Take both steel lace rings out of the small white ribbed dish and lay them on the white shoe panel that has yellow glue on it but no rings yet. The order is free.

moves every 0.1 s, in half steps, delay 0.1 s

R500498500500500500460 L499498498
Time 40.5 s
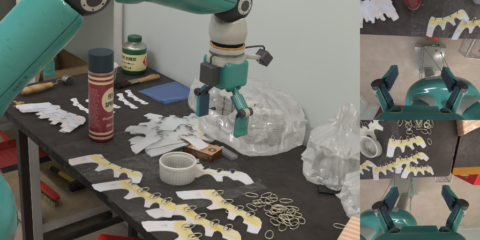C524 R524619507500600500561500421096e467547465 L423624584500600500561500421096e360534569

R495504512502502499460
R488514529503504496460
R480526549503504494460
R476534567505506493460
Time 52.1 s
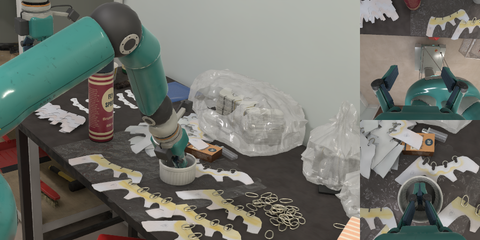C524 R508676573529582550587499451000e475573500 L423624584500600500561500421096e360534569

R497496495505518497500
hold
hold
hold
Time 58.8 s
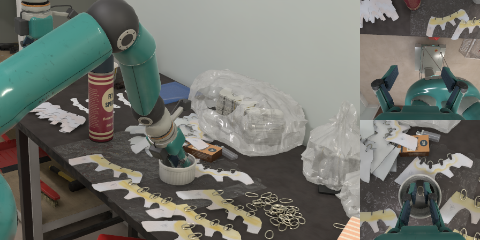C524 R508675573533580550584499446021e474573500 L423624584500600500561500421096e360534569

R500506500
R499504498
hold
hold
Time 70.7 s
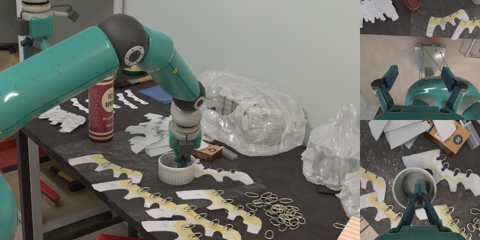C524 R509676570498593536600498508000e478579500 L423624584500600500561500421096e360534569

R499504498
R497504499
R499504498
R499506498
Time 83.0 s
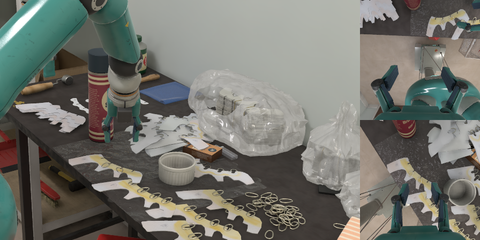C524 R473656571495593535599500514060e462556499 L423624584500600500561500421096e360534569

R520448434478514498529
R515460447481510498500
R508478469488506499500
R503490489
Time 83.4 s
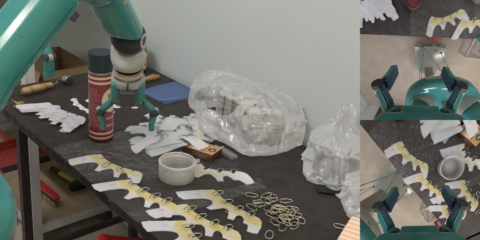C524 R478646558499598522600500506096e458548490 L423624584500600500561500421096e360534569

R499498498498500501500
hold
R499498498
hold
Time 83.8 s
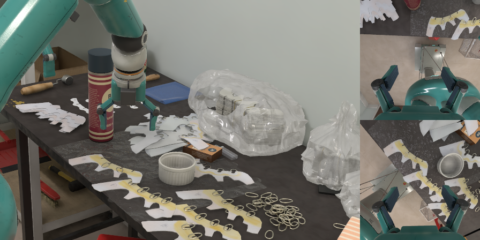C524 R478646558499598521600500506096e458548490 L423624584500600500561500421096e360534569

hold
hold
hold
hold
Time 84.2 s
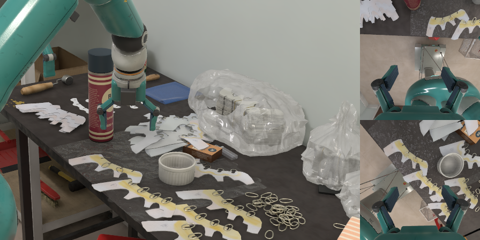C524 R478646557499598521600500506096e459548489 L423624584500600500561500421096e360534569

hold
hold
hold
hold
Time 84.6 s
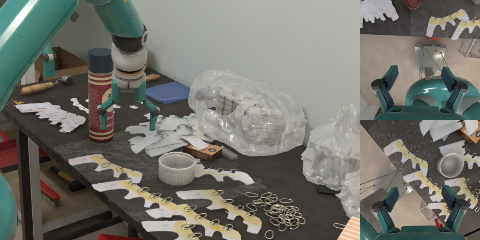C524 R478646558499598521600500506096e459548489 L423624584500600500561500421096e360534569

done
